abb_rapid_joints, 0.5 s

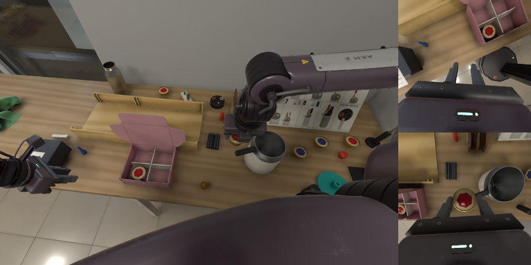R joints 104 63 -110 135 -80 -15 1, 384 -241 1074, 23 -8 -97, -35 -94 0, 57. L joints 41 82 -52 114 -63 -1 -117, 437 305 1032, 22 -30 -93, -81 -58 0, 30. Torso joints 871. Base. Head -18 56. Camera 123 -22 1569, 53 -17 -83, -31 -95 0
T_ROB_R: MoveAbsJ [104.4,62.6,-110.5,134.6,-80.0,-14.9,1.4], vmax, fine, tool0;
T_ROB_R: g_MoveTo 56.9;
T_ROB_L: MoveAbsJ [40.8,81.7,-51.6,114.2,-62.8,-0.6,-116.6], vmax, fine, tool0;
T_ROB_L: g_MoveTo 30.0;
Set_torso [870.7];
Set_base [0.0,0.0,0.0];
Set_head [-18.1,56.1];

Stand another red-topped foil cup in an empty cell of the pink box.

T_ROB_R: MoveAbsJ [102.8,27.2,-118.3,126.8,-72.1,-16.5,28.8], vmax, fine, tool0;
T_ROB_R: g_MoveTo 55.5;
T_ROB_L: MoveAbsJ [40.9,81.9,-51.5,114.5,-63.1,-0.4,-116.6], vmax, fine, tool0;
T_ROB_L: g_MoveTo 27.0;
Set_torso [869.0];
Set_base [0.2,0.1,0.0];
